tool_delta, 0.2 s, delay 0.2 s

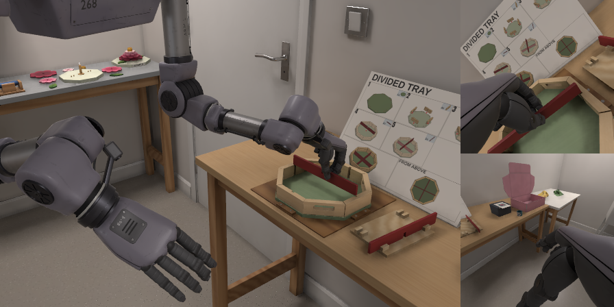R -89 430 534, 28 86 42, 83 0 -57, 96, tips 15 -12 123, 26 105 124, 5 106 125, -16 106 122, -40 102 103. L 251 535 981, 3 100 7, -82 6 -56, 1, tips 15 -40 124, 21 -56 125, 5 -55 125, -12 -42 56, -28 -40 51. Base. Camera 610, -1 43 90, 100 1 0

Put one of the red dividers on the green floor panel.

Rt500500500i500500500r500500500 L500500506500500500499t502483493i499509497m500509496r500500500l500501501 B500500500
